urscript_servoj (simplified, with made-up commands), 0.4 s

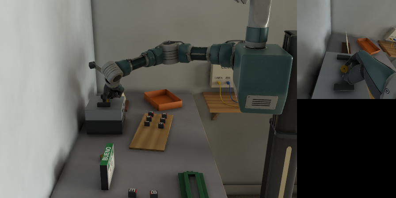R joints 86 24 -93 74 52 -109 157, 664 -176 143, 39 -9 -92, -22 -98 0, 11, tips 15 29 124, 15 65 125, 6 44 72, -10 40 64, -21 39 58. Torso joints 652. Base. Camera 273 1168 690, 13 -92 -37, -99 -14 -1
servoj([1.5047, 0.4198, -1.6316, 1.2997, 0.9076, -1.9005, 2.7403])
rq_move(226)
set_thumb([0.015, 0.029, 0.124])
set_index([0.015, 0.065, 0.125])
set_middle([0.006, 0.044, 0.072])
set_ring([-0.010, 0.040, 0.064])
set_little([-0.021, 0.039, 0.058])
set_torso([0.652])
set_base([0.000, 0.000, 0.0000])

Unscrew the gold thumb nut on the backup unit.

servoj([1.5883, 0.6967, -1.7212, 1.5777, 0.8908, -1.3844, 1.9082])
rq_move(255)
set_thumb([0.016, 0.038, 0.122])
set_index([0.017, 0.052, 0.122])
set_middle([0.006, 0.044, 0.068])
set_ring([-0.010, 0.040, 0.060])
set_little([-0.021, 0.040, 0.055])
set_torso([0.654])
set_base([0.000, 0.000, 0.0002])
